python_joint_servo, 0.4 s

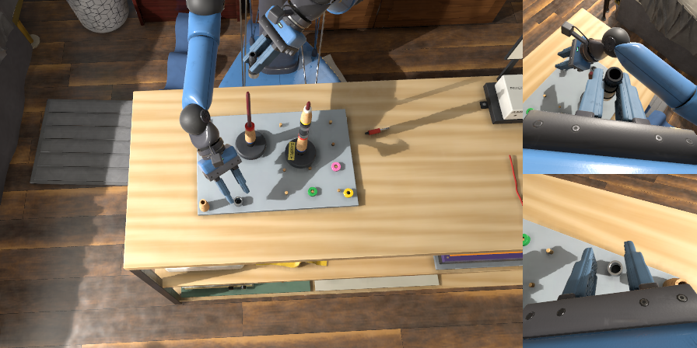R joints 7 20 66 38 -50 127, 698 -180 83, 65 40 -64, 52 -85 0, 38. L joints -30 19 123 24 -96 161, 491 -121 361, 36 -67 -65, -88 -47 0, 20. Torso joints 746. Base. Camera 1129 -135 1290, -37 2 -93, 5 100 0
right.servo_j([0.115, 0.356, 1.154, 0.668, -0.876, 2.209])
right.gripper.move(0.038)
left.servo_j([-0.516, 0.335, 2.138, 0.421, -1.678, 2.806])
left.gripper.move(0.020)
torso.move(0.746)
base.move(0.000, 0.000, 0.000)

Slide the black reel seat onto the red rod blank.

right.servo_j([0.115, 0.355, 1.157, 0.666, -0.877, 2.210])
left.servo_j([-0.505, 0.403, 2.010, 0.426, -1.624, 2.773])
left.gripper.move(0.000)
